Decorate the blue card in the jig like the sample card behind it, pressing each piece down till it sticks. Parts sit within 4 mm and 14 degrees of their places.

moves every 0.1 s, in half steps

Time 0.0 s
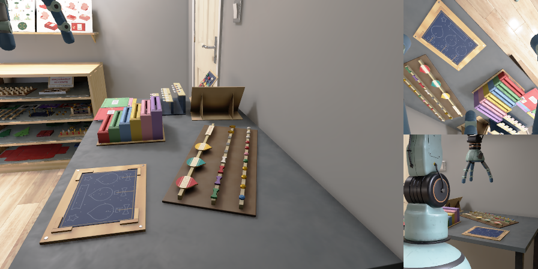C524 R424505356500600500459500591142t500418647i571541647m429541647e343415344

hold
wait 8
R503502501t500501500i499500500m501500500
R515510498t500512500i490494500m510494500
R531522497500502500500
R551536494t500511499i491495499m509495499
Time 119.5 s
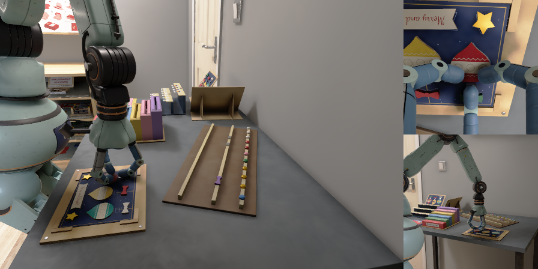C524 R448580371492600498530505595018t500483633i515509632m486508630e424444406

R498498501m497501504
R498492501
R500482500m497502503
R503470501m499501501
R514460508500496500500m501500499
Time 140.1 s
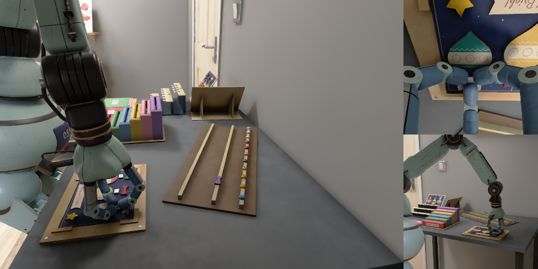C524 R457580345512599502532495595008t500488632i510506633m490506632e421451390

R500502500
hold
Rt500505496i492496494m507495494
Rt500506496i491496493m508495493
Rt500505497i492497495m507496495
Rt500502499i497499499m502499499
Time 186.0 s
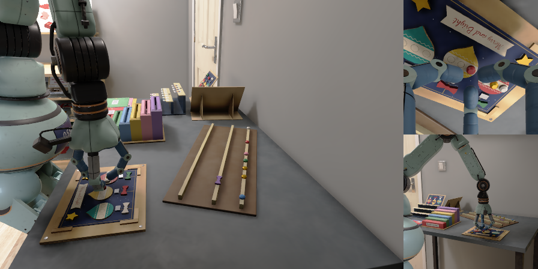C524 R446575361500600499480500598019t500482633i515508633m485509633e418442400

R536452513500498500500
R558448521
R575450526500496500500
R590464531500496500500
R598480533500496500500
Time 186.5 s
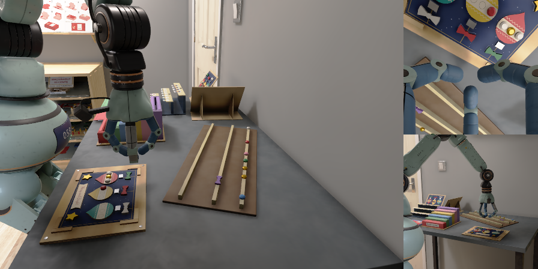C524 R465563367500600499478501597019t500482633i515508633m485509633e420439408

R602496535502496499500
R603504537502496499500
R603508537500496500500
R602510535500496500500
R602510535501496497500
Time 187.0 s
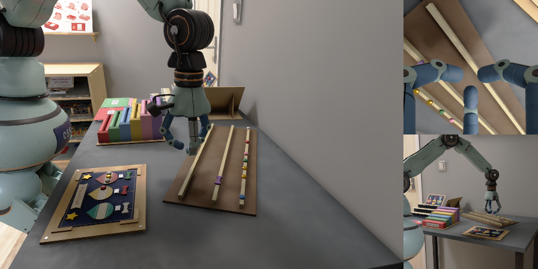C524 R493564377499600500474500597019t500482633i515508633m485509633e432449412

R602510535501494497500
R602510535
R599510535501496497500
R588510532501496497500
R576508528500496500500
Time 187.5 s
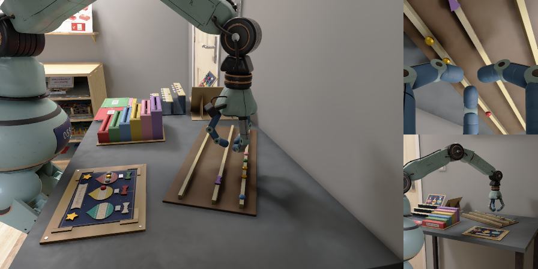C524 R519567386499600500470500595019t500482633i515508633m485509633e445467415

R558506521
R539504513
R520502506
hold
hold
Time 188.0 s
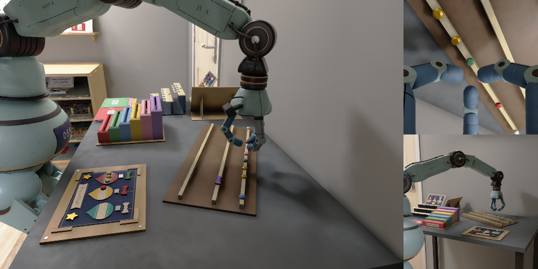C524 R527568388499600500469500595019t500482633i515508633m485509633e450477416

hold
hold
R503520501
R503540501500498500500
R501544502
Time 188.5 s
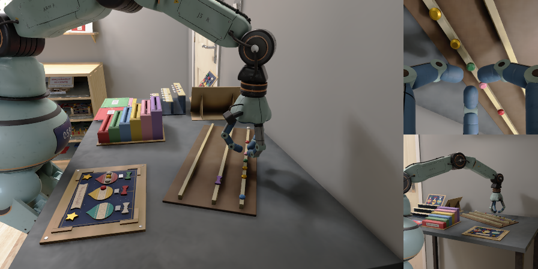C524 R527573388499600500469500595019t500482633i515508633m485509633e451480415

R500534500
R500522500
R500514500
R500510500
R500508500
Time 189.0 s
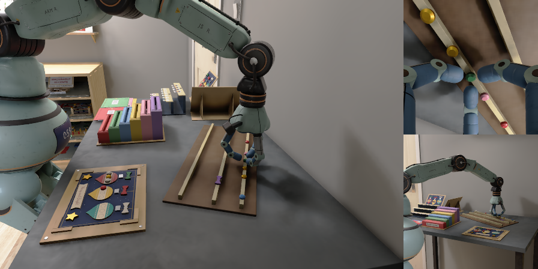C524 R527578388499600500468500595019t500482633i515508633m485509633e452483415

R500506500
hold
hold
Rt500506500i495498500m504498500
hold
R500498500i495498500m504497500
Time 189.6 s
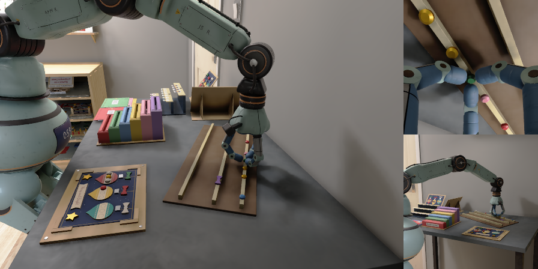C524 R527579388499600500468500595011t500487633i512507633m488507633e452483415

Rt500505500i495497500m504497500
Rt500504500i496497500m504497500
Rt500502500i500499500m505498500
Rt500501498i497498497m502499498
Rt500503496i494497495m505498495
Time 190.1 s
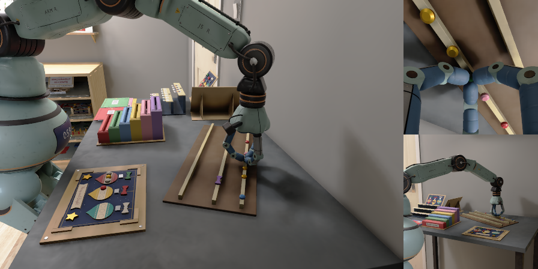C524 R527578388500600500468500595006t500489633i510505633m490505633e452483415

Rt500503497i494497496m504498496
Rm505497496
Rt500504498i494497496m506497496
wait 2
R500496500
R500490500
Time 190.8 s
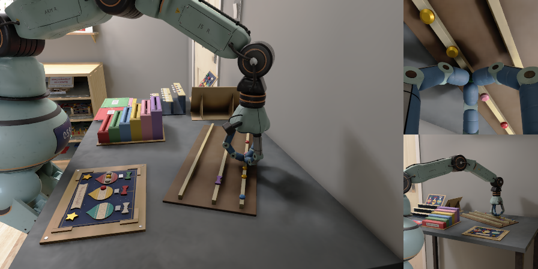C524 R527578388499600500468500595006t500489633i509506633m490506633e452483415

R500480500
R497472499
R483462492
R464454485500502500500
R441450478500504500500
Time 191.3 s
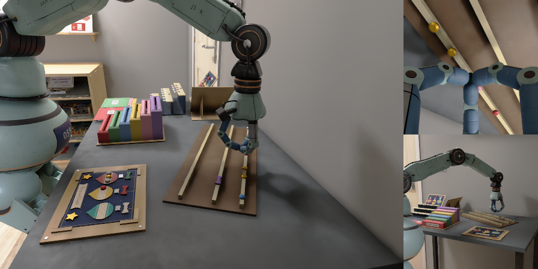C524 R522568386500600500469500595006t500489633i509506633m490506633e448474415

R424454469500504500500
R410468462500504500500
R403484462500504500500t500505496i493496495m507495495
R400498461501504502500t500505497i494496496m506496496
R398506458501504502500i494497496m505496496
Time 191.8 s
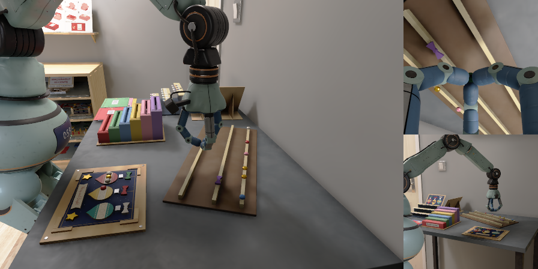C524 R499563377501600500473500596006t500489633i509506633m490506633e435453412

R398508458499504503500
R396508459498504501500
R399510459500504500500t500505496i494496496m506495495
R398512458501506502500t500504497m506496496
R398516458499506503500
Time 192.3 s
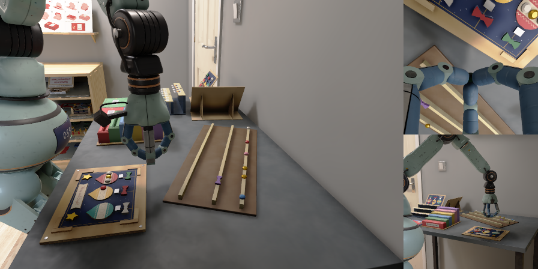C524 R468566365500600500478500597006t500489633i509506633m490505633e424443407

R402518460t500505496m506496495
R412520465498504501500t500506496
R424520469t500505496i495497496
R444516478501502502500t500505497
R463512486501502502500
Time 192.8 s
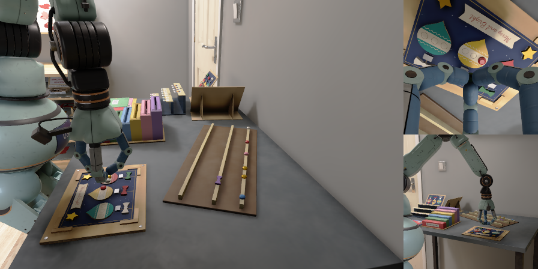C524 R448570357500600500480500598006t500489633i509506633m490505633e417440401

R481508493m505496496
hold
R500500500
hold
R500502500
R500518500
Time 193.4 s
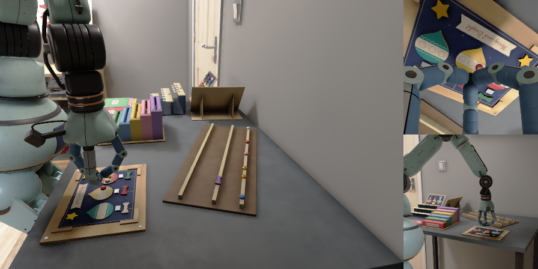C524 R446571357500600500481500598006t500489633i509505633m490505633e416440400

R501534502
R501536502
R501528502
R498520501
R500514500
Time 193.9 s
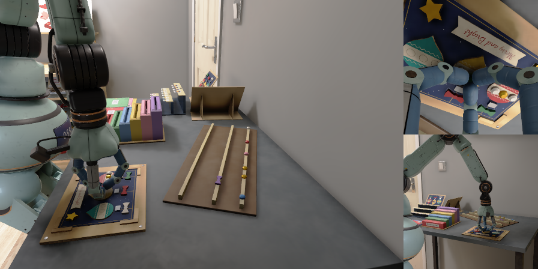C524 R446579357500600500480500598006t500489633i509505633m490505633e419445397

R500512500
R500510500
R500510500
Rt500506496i494496496m506495495
Ri493495496m507494494
Rm508494494
Rt500505497i495496497m506495496
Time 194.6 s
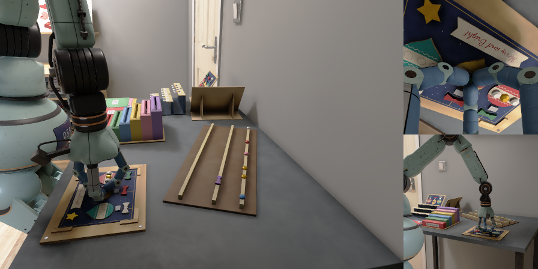C524 R446580357500600500481500598006t500489632i509506632m490506632e420446397

R500506500t500502499i498499499m502498499
R500504500t500499500i501501500m499501500
Rt500497500i503502500m497502500
Rt500494500i505503500m495503500
R500500500t500493501i506503501m494503501
R500496500t500494501
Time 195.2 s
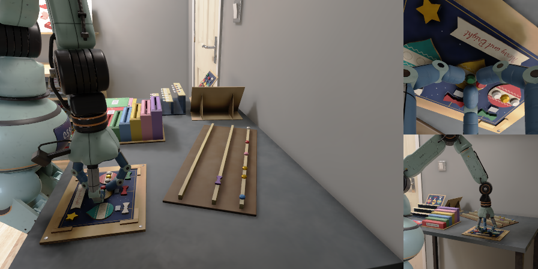C524 R446580357500600500481500598018t500483632i514509632m485508632e420446397

R500492500t500497501
R500488500t500499500i501500500m500501500
R500480500t500501500
R501472502
R513462509
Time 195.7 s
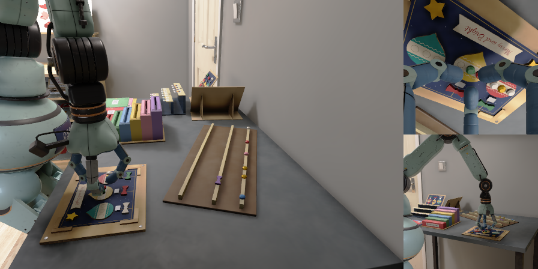C524 R446575357500600500481500598020t500482633i516509633m484510633e418443399

R529456520500498500500
R547450534
R564452545500496500500
R575462552500496500500
R582478555500496500500
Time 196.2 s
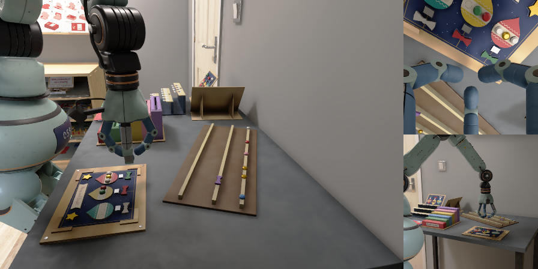C524 R462563368500600499478501598020t500482633i516509633m484510633e419438408

R587492559
R587500559502496499500
R588504561502496499500
R588506561
R585506560502496499500
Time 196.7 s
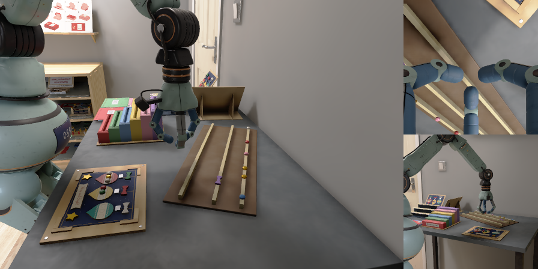C524 R486564384499600499475500597020t500482633i516509633m484510633e429444416

R585506560
R587508559499496498500
R587508559
R584508559502496499500
R584508559
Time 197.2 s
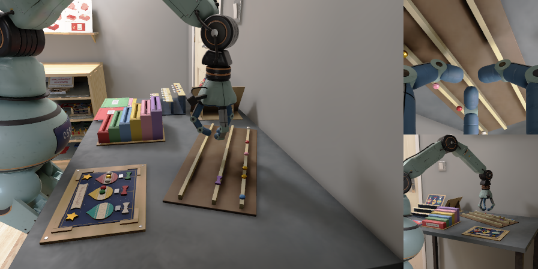C524 R509566400499600500471500596020t500482633i516509633m484510633e440455422

R584508559502496499500
R584508559
R578506553499498498500
R566506546499498498500
R547504534
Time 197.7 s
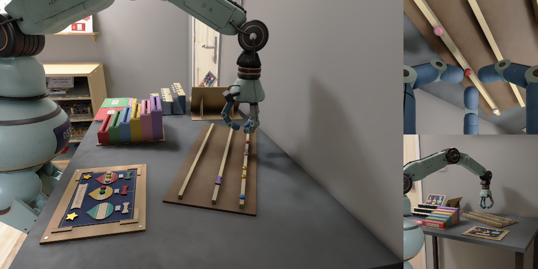C524 R530567414499600499469500595020t500482633i516509633m484510633e450472428

R531504523502498499500
R515502509
R506500501
hold
hold
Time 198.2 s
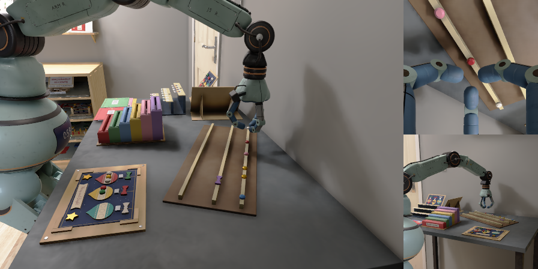C524 R533568416500600500469500595020t500482633i516509633m484510633e452477429

R501522502
R501542502
R501544502
R501532502
R500522500
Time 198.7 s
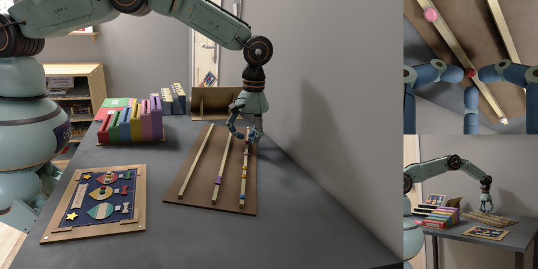C524 R533576416500600500469500595020t500482633i516509633m484510633e454481429

R500514500
R500510500
R500510500
hold
hold
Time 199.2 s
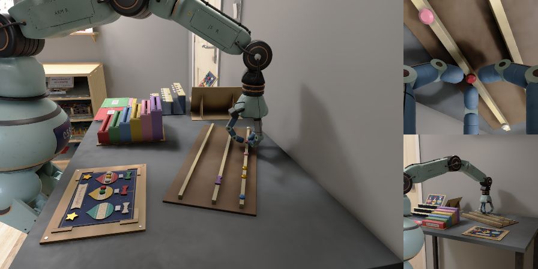C524 R533579416500600500469500595020t500482633i516509633m484510633e454483429

hold
Rt500505500i496498500m504497500
hold
Rt500505500i496498500m504497500
Rt500504500i496497500m504497500
Rt500504500i496497500m504497500
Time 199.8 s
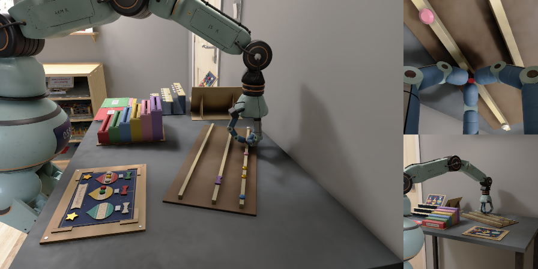C524 R533579416500600500469500595009t500488633i511506633m489506633e454483429

Rt500505500i496497500m505497500
Rt500501499i499499499m501500499
Rt500503497i496498496m504498496
Ri495497495m505497495
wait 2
Rt500504498i494497497
Ri494497496m505497496
Rt500504497i493497496m506497496
Rt500505497i492496495m507496495
R500500500t500506496i492496494m508496494
R501494502
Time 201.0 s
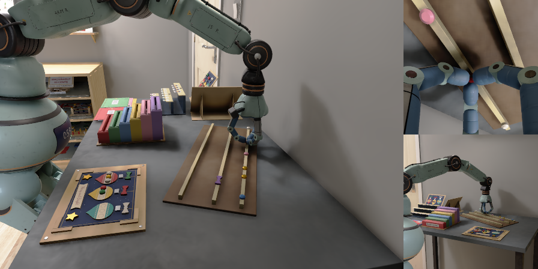C524 R533578416500600500469500595006t500489632i510506633m490505632e454483429

R501486502
R500476500t500504497i494497496m505497496
R491468494
R480458484
R462454469500502500500
